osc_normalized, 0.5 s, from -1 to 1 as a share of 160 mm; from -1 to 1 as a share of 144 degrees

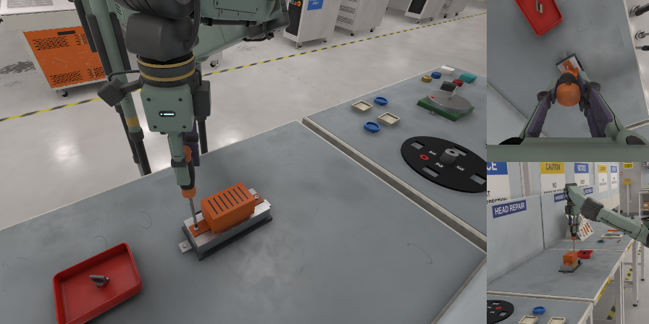R 712 -171 223, 0 0 -100, -86 51 0, 31. Base. Camera 1000 -266 499, -60 44 -67, 56 83 4

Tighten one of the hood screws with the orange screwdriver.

[0.031, -0.017, 0.000, 0.000, 0.001, 0.433, 1.00, 0.000, 0.000, 0.000]
